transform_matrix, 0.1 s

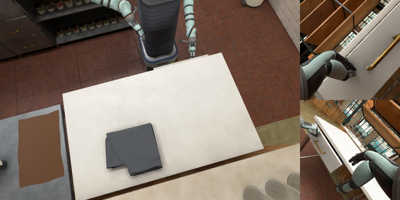R 382 -236 953, 28 10 -96, 90 33 30, 69, tips 13 -2 104, 18 80 105, 3 80 105. L 557 107 776, 70 -13 -70, -69 14 -71, 0, tips 13 -36 104, 18 -43 105, 3 -39 104. Base. Camera 1134 -327 1943, -28 4 -96, 25 97 -4
right matrix: -0.349 0.895 0.277 0.382 0.937 0.334 0.103 -0.236 0.000 0.296 -0.955 0.953; gripper: 0.069; thumb: 0.013 -0.002 0.104; index: 0.018 0.080 0.105; middle: 0.003 0.080 0.105
left matrix: -0.191 -0.686 0.702 0.557 -0.982 0.136 -0.134 0.107 -0.003 -0.714 -0.700 0.776; gripper: 0.000; thumb: 0.013 -0.036 0.104; index: 0.018 -0.043 0.105; middle: 0.003 -0.039 0.104
base: 0.000 0.000 0.000

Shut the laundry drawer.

right matrix: -0.349 0.895 0.277 0.383 0.937 0.334 0.103 -0.236 0.000 0.296 -0.955 0.952
left matrix: -0.192 -0.687 0.701 0.562 -0.981 0.137 -0.135 0.107 -0.003 -0.714 -0.700 0.776; thumb: 0.013 -0.038 0.103; index: 0.018 -0.041 0.104; middle: 0.003 -0.041 0.105
